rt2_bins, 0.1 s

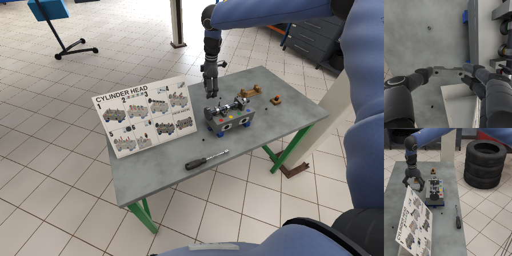R 870 -269 960, 0 0 -100, -100 -1 0, 64, tips 0 -43 176, 15 43 178, -15 43 178. Base. Head -12 49. Camera 134 -22 1539, 64 -13 -76, -21 -98 0

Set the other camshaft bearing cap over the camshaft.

0 111 124 140 128 128 136 173 128 128 128 128 128 128 128 128 128 128 128 128 128 128
